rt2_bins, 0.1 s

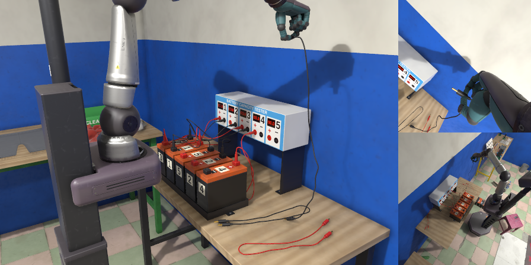R 547 -188 1451, 22 -4 -97, 97 13 22, 0, tips 19 36 105, 19 55 107, 6 45 63, -10 42 56, -22 42 51. Base. Camera -217 -892 1502, 49 81 -32, 85 -53 -2

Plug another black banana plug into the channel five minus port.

0 142 128 116 129 128 126 255 128 128 128 128 128 128 128 128 128 128 128 128 128 128 128 128 128 128
